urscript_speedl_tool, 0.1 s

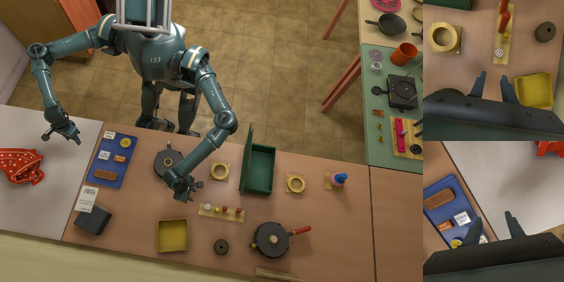R -630 1212 501, -4 99 -13, -91 1 41, 50. L -53 1201 239, 32 94 -10, -29 -1 -96, 32. Base. Camera 1335, 2 92 38, 100 -3 0

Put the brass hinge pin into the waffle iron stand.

speedl(in_tool([0.000, 0.000, 0.000, 0.00, 0.00, 0.00]), a=5) # right
rq_move(140) # right
speedl(in_tool([0.220, 0.052, 0.113, 0.22, -0.02, -0.56]), a=5) # left
rq_move(181) # left
set_base([0.000, 0.000, 0.00])
